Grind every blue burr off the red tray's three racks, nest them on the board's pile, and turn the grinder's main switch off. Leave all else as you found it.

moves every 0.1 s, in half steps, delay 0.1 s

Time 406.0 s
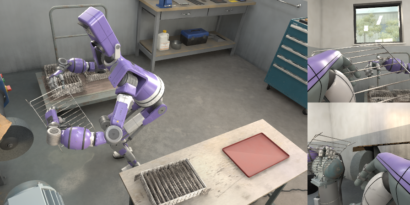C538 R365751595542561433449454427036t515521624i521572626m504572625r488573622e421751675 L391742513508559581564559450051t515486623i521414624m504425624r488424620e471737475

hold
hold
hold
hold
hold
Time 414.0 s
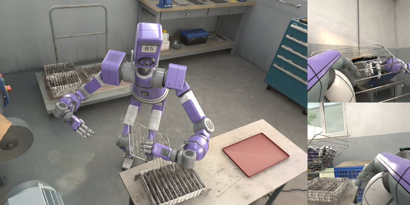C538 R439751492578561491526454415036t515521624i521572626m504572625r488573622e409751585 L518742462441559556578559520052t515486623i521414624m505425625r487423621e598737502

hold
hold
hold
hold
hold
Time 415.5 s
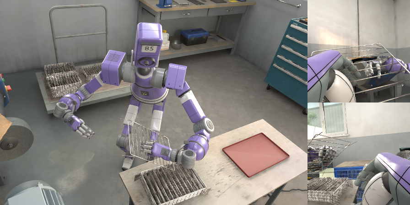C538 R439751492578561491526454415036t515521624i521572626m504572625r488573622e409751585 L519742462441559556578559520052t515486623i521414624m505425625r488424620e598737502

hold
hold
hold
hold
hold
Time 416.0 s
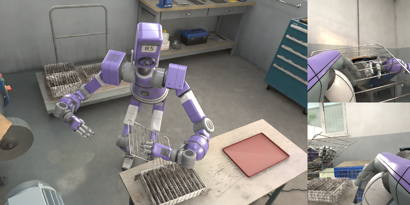C538 R439751492578561491526454415036t515521624i521572626m504572625r488573622e409751585 L519742462441559556578559520052t515486623i521414624m505425625r488424620e598737502

hold
hold
hold
hold
L511508495498496492500
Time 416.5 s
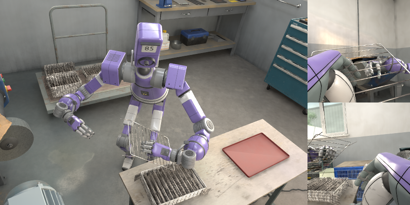C538 R439751492578561491526454415036t515521624i521572626m504572625r488573622e409751585 L519742462441559556578559520052t515486623i521414624m505425625r488424620e598737502

L524518489494494485500
L539528483492490477500
L549534480490486472500
L556540476489484466500
L560546475488484462500
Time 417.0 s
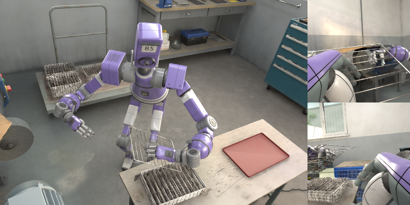C538 R439751492578561491526454415036t515521624i521572626m504572625r488573622e409751585 L526747459447569549585548522052t515486623i521414624m505425625r488424620e603734504

L559546473488484464500
L560546475486484462500
L558544476486484462500
L558544476486484464500
L553542475489484466500
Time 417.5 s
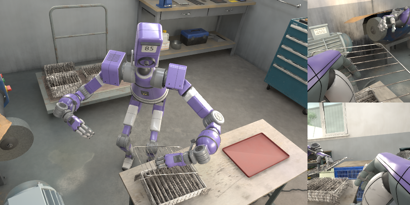C538 R439751492578561491526454415036t515521624i521572626m504572625r488573622e409751585 L542760452468589533592522531052t516486623i521414624m505425625r488424620e611726507

L546538479490486470500
L537530484491490475500
L528522488493492483500
hold
L505504496499498496500
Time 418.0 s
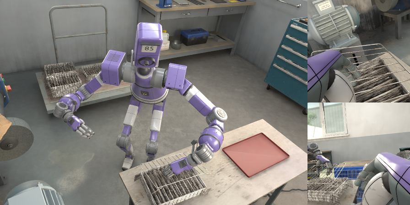C538 R439751492578561491526454415036t515521624i521572626m504572625r488573622e409751585 L553769447486596524592503540052t516486623i521414624m505425625r488424620e614723509

L500500500
hold
hold
hold
hold
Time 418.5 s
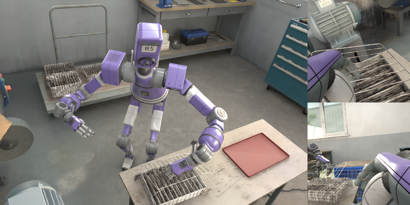C538 R439751492578561491526454415036t515521624i521572626m504572625r488573622e409751585 L554770446488597523591501542052t516486623i521414624m505425625r488424620e614723509

hold
hold
hold
hold
hold
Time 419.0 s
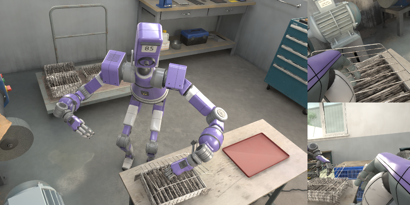C538 R439751492578561491526454415036t515521624i521572626m504572625r488573622e409751585 L554770446488597523591501541052t516486623i521414624m505425625r488424620e614723509

Lm499503499r500502500
hold
hold
hold
hold
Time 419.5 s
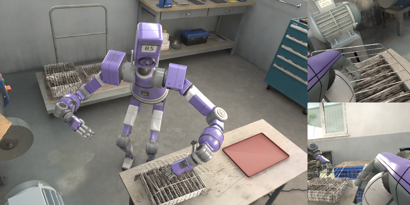C538 R439751492578561491526454415036t515521624i521572626m504572625r488573622e409751585 L554770446488597523591501541051t516486623i521414624m504425624r488424620e614723509

hold
hold
hold
hold
hold
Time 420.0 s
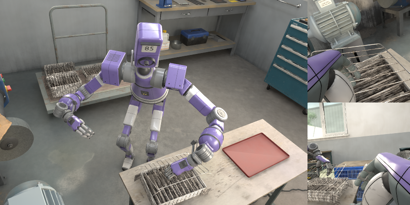C538 R439751492578561491526454415036t515521624i521572626m504572625r488573622e409751585 L554770446488597523591501541051t516486623i521414624m504425624r488424620e614723509

hold
hold
hold
hold
hold
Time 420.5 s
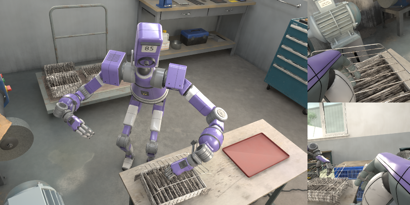C538 R439751492578561491526454415036t515521624i521572626m504572625r488573622e409751585 L554770446488597523591501541051t516486623i521414624m504425624r488424620e614723509

hold
hold
hold
hold
hold
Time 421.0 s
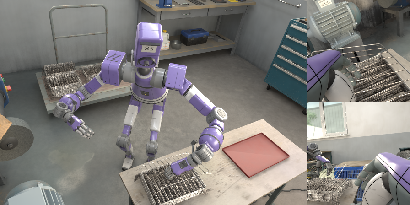C538 R439751492578561491526454415036t515521624i521572626m504572625r488573622e409751585 L554770446488597523591501541051t516486623i521414624m504425624r488424620e614723509

hold
hold
hold
hold
hold
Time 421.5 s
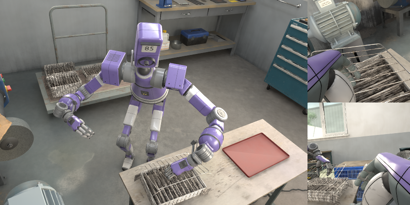C538 R439751492578561491526454415036t515521624i521572626m504572625r488573622e409751585 L554770446488597523591501541051t516486623i521414624m504425624r488424620e614723509

hold
hold
hold
hold
hold
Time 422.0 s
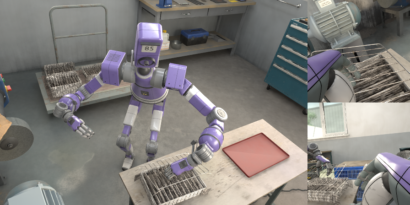C538 R439751492578561491526454415036t515521624i521572626m504572625r488573622e409751585 L554770446488597523591501541051t516486623i521414624m504425624r488424620e614723509

hold
Lt502465492m501501500r500503500
hold
hold
hold
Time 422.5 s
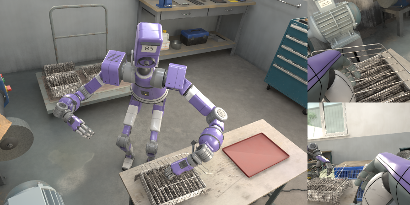C538 R439751492578561491526454415036t515521624i521572626m504572625r488573622e409751585 L554770446488597523591501541051t515486623i521414624m504425624r488424620e614723509

hold
hold
hold
hold
hold
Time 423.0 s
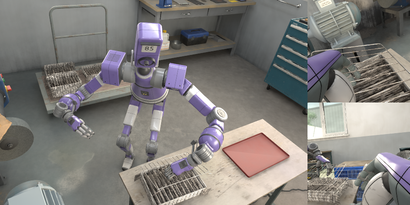C538 R439751492578561491526454415036t515521624i521572626m504572625r488573622e409751585 L554770446488597523591501541051t515486623i521414624m504425624r488424620e614723509

hold
hold
hold
hold
hold
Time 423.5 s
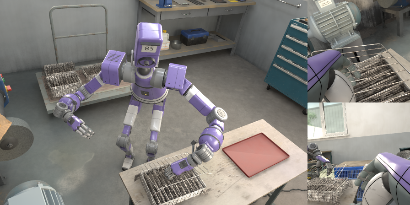C538 R439751492578561491526454415036t515521624i521572626m504572625r488573622e409751585 L554770446488597523591501541051t515486623i521414624m504425624r488424620e614723509

hold
hold
hold
hold
hold
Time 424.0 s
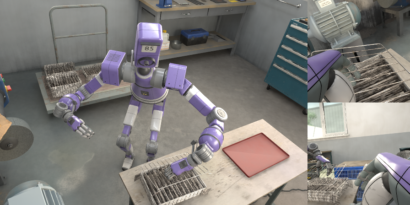C538 R439751492578561491526454415036t515521624i521572626m504572625r488573622e409751585 L554770446488597523591501541051t515486623i521414624m504425624r488424620e614723509

hold
hold
hold
hold
hold
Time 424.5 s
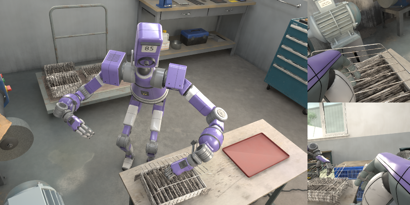C538 R439751492578561491526454415036t515521624i521572626m504572625r488573622e409751585 L554770446488597523591501541051t515486623i521414624m504425624r488424620e614723509

hold
hold
hold
hold
hold
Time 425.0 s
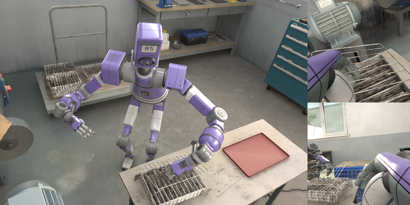C538 R439751492578561491526454415036t515521624i521572626m504572625r488573622e409751585 L554770446488597523591501541051t515486623i521414624m504425624r488424620e614723509

hold
hold
hold
hold
hold
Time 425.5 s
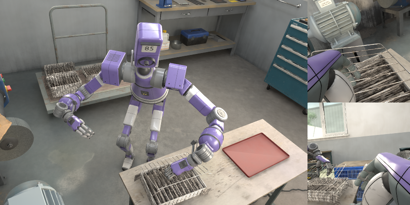C538 R439751492578561491526454415036t515521624i521572626m504572625r488573622e409751585 L554770446488597523591501541051t515486623i521414624m504425624r488424620e614723509

hold
hold
hold
hold
hold
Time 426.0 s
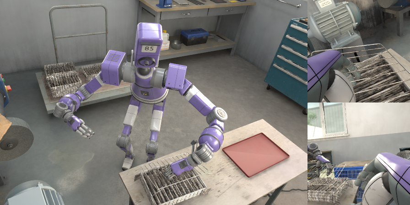C538 R439751492578561491526454415036t515521624i521572626m504572625r488573622e409751585 L554770446488597523591501541051t515486623i521414624m504425624r488424620e614723509

hold
hold
L498516501502502499500
L496532499
L496540499
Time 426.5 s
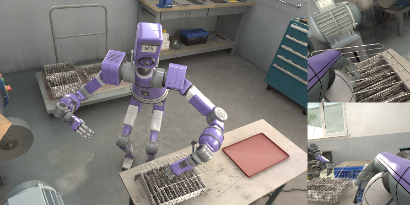C538 R439751492578561491526454415036t515521624i521572626m504572625r488573622e409751585 L554771446488597523591501541051t515486623i521414624m504425624r488424620e614723509

L498532499t504465492m499502500
L499526498499500498500
L499520498
L501514496
L504508493
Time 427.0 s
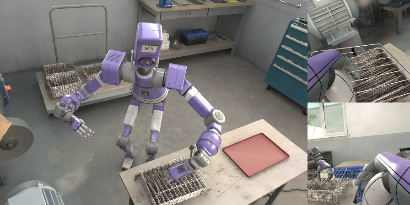C538 R439751492578561491526454415036t515521624i521572626m504572625r488573622e409751585 L554779446489597523591500541051t516486623i521414624m503425624r488424620e612726508

L504504491
L504502493t501473496i499522499r500502500
L503500495t500491499i500507500m500501500r500501500
Lt500501500i500500501m500499500r500499500
Li500499500m500498500
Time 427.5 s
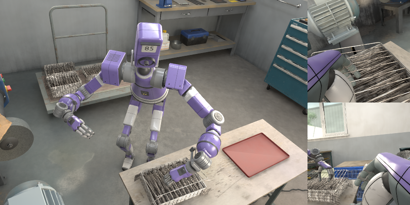C538 R439751492578561491526454415036t515521624i521572626m504572625r488573622e409751585 L555781444489597524591500541053t516486623i521413625m503425624r487424620e611727507

L500500500t500499500r500498500
hold
Li500502500
hold
hold
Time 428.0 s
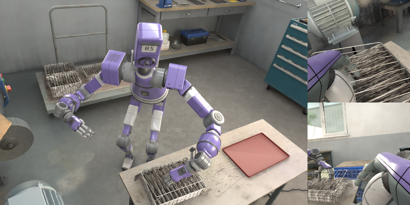C538 R439751492578561491526454415036t515521624i521572626m504572625r488573622e409751585 L555781444489597523591500541058t516489623i521410624m503423625r487421620e611727507

Lt500497500i500503500
hold
hold
Li500503501r501501500
Lt501496500
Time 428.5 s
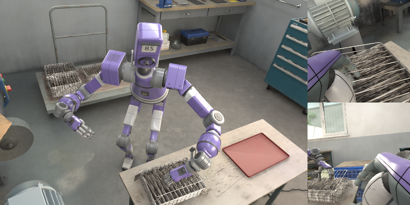C538 R439751492578561491526454415036t515521624i521572626m504572625r488573622e409751585 L555781444489597523591500541057t516489623i521411624m503423625r487421620e611727507

hold
hold
Lt500497500i499502500m500498500r500498500
L499500498t500498500i499501500m500497500r500497500
L501500496t500499500i499500500r500496500
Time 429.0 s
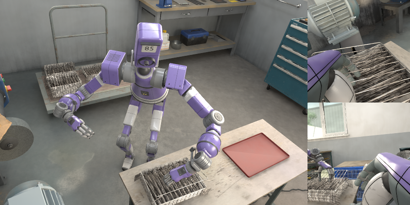C538 R439751492578561491526454415036t515521624i521572626m504572625r488573622e409751585 L555781444489597523591500541058t516489623i521411625m503423625r488422620e611727507

L501500496r500498500
L503500495t500502501i500499501m500494501r500494501
L503500495t500501501i500501500r500496501
L503500495t499504501i500499500m500493500r500495501
L503500495i500500501m501497500
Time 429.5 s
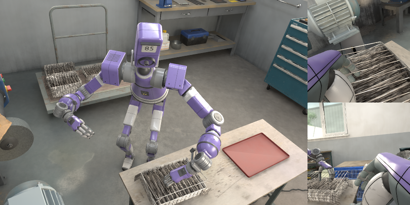C538 R439751492578561491526454415036t515521624i521572626m504572625r488573622e409751585 L555781443489597523591500541065t516492624i520408625m503415625r488414621e610727507

L503500495t499505501i501497501m501496500r500496500
L503500495t499504500r500497500
Lt499505500i500496500m500495500r500495500
L501500498t500507500i500494500m500493500r500494500
L499494498t500505500i500497500
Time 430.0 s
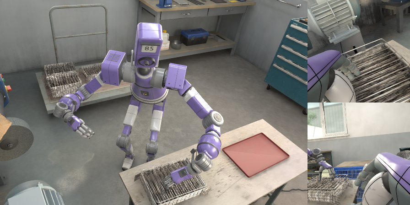C538 R439751492578561491526454415036t515521624i521572626m504572625r488573622e409751585 L556781442489597524591500541078t515499625i521404626m504409625r488409622e609728506

L500486500m500496500r500495500
L500472500i500502500
L500460500
L500450500
L500450500
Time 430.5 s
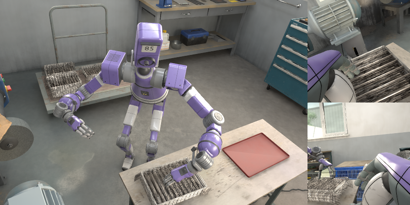C538 R439751492578561491526454415036t515521624i521572626m504572625r488573622e409751585 L556777442489597523591500541087t514504625i521402626m504403625r488402622e610726506

L500456500
L500466500
L500480500
hold
hold
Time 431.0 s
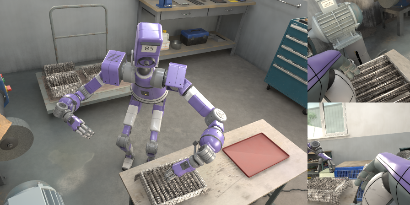C538 R439751492578561491526454415036t515521624i521572626m504572625r488573622e409751585 L556766442489597523591500541087t514504625i521402626m504402625r488402622e612722505

hold
hold
hold
hold
hold
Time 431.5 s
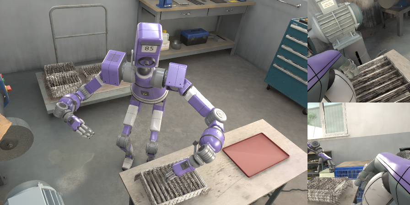C538 R439751492578561491526454415036t515521624i521572626m504572625r488573622e409751585 L556766442489597523591500541087t514504625i521402626m504402625r488402622e612722505

hold
hold
hold
hold
hold
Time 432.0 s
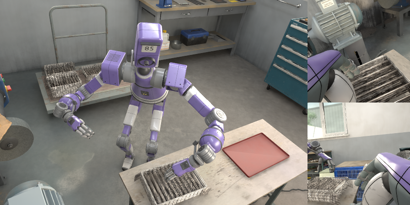C538 R439751492578561491526454415036t515521624i521572626m504572625r488573622e409751585 L556766442489597523591500541087t514504625i521402626m504402625r488402622e612722505

hold
hold
hold
hold
hold
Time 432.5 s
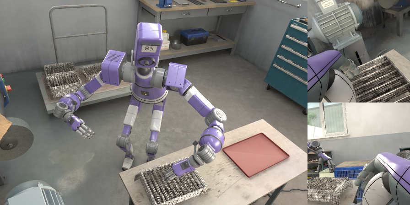C538 R439751492578561491526454415036t515521624i521572626m504572625r488573622e409751585 L556766442489597523591500541087t514504625i521402626m504402625r488402622e612722505

hold
hold
hold
hold
hold
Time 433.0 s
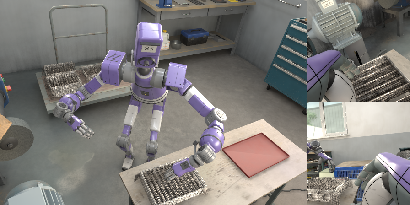C538 R439751492578561491526454415036t515521624i521572626m504572625r488573622e409751585 L556766442489597523591500541087t514504625i521402626m504402625r488402622e612722505

hold
hold
hold
hold
hold
